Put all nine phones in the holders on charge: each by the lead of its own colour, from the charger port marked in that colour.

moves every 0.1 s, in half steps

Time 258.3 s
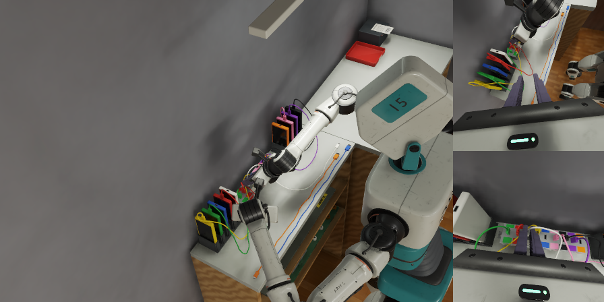C547 R474871554446577535555500584007e565799577 L486834487503583556599503490028e510804384

hold
R498502499
R498506499
R498510499
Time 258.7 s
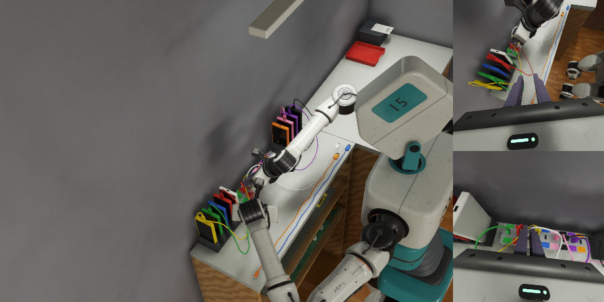C547 R474872554446577535555500583007e565799577 L486834487503583556599503490028e510804384

R500512500
R500512500
R501516498
R501518498
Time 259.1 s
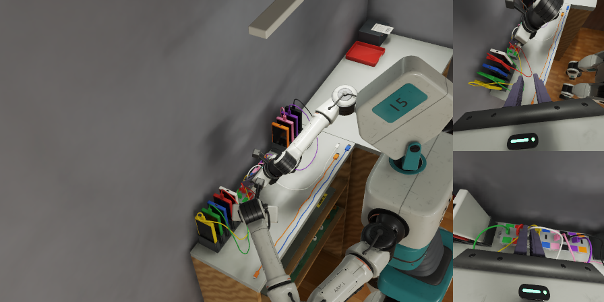C547 R474873554446576536555500583007e564800577 L486833487503583556599503490028e510804384

R503522499
R504526497
R504528497 L497500501
R504532497
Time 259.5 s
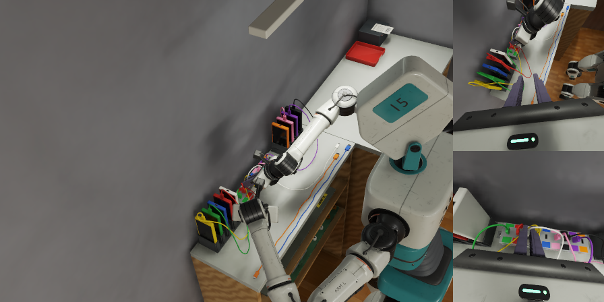C547 R474873554445575536555500583007e564800577 L486833487503583556599503490028e510804384

R504536495
R506538496
R506536496
R506540496496498494500
